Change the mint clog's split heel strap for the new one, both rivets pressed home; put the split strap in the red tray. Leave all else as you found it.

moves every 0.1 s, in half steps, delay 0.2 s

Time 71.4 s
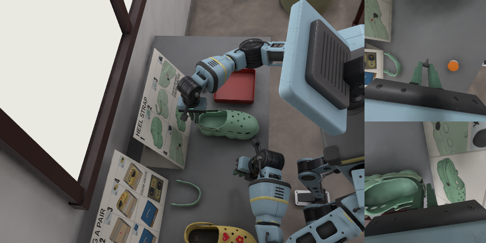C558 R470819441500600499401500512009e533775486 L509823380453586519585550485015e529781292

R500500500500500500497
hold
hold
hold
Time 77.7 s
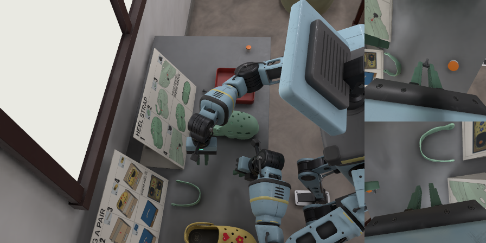C558 R476818383495597477400497508020e527780453 L509823380453586519585550485015e529780292

R487534431490512499500
R491530460493508501500
R496518484
hold
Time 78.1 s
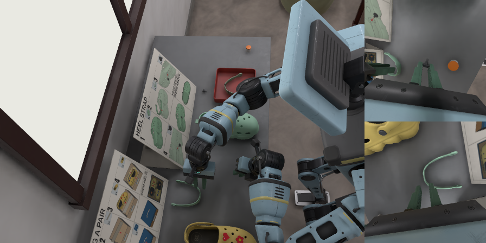C558 R473825365494595471402500519020e528780438 L509823379453586519585550485015e529780292

hold
R499512490500498500497
R497524480500496500496
R499528484
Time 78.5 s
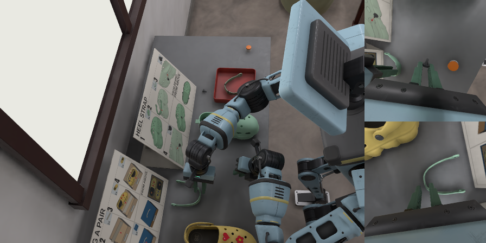C558 R473828363494595470402500519017e529780437 L509823380453586519585550485015e529780292

R500524497500500500497
R499516501
hold
hold
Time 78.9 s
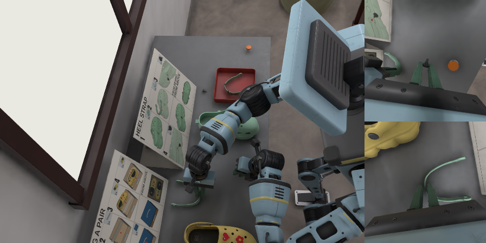C558 R472832361494595470402500518013e530781433 L509823379453586519585550485015e529780292

R501500499500500500497
R501500501500500500496
hold
R500500500500500500497
